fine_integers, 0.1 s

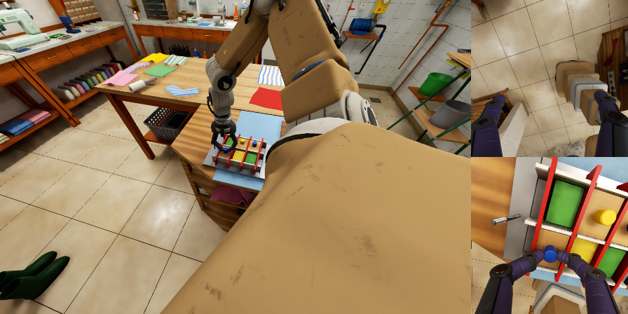R 319 -440 76, -1 1 -100, -89 -45 1, 14, tips 0 -15 145, 0 16 146. L 330 336 340, 0 0 -100, 0 -100 0, 126, tips 0 75 146, 0 -74 147. Base. Head -60 50. Camera 55 -67 567, 32 -55 -77, -87 -50 0
31944,-43975,7593,26743,-16458,-225,1385,0,-1452,14535,0,1593,14617,33038,33597,33967,31411,15,-26,12610,0,7456,14601,0,-7407,14654,0,0,0,-10453,8743

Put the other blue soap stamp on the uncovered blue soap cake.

31967,-43975,7518,26753,-16460,-222,1678,0,-1752,14535,0,1793,14617,33028,33575,33980,31414,15,-34,12610,0,7456,14602,0,-7407,14654,2,1,0,-10444,8742
